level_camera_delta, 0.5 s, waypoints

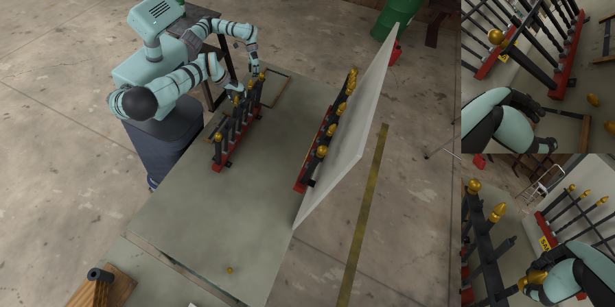R 47 692 702, 3 100 -1, 100 -3 2, 8, tips 13 28 104, 21 48 106, 5 48 105. L 151 873 1103, -1 100 0, -45 0 90, 32, tips 13 -17 104, 20 -62 105, 5 -62 105. Base. Camera 1015, 3 84 54, 100 -4 0

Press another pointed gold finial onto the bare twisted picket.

R498511499498500494492t503519493i496488495m499493496 L500500500t500500500i500500500m499499500 B500500500
